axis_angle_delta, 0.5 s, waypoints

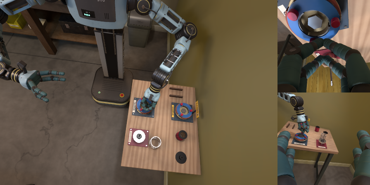R 531 -102 308, 15 99 -7, 95 -13 30, 112, tips 19 -66 131, 19 66 131, -19 66 131, -19 -66 131. L 489 329 92, 40 -14 -91, 33 94 0, 0, tips 18 5 131, 19 -6 131, -19 -5 132, -19 6 131. Base. Camera 803 239 906, -44 4 -90, -10 99 9

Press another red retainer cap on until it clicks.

right position: 0.1 0.0 -0.1
left position: -1.2 2.6 -0.8; rotation: -0.01 0.01 1.00 4.0; thumb: 0.0 -0.2 -0.1; index: 0.0 0.5 -0.2; middle: 0.0 0.5 -0.3; ring: 0.0 -0.5 -0.3
base: 0.0 0.0 0.0
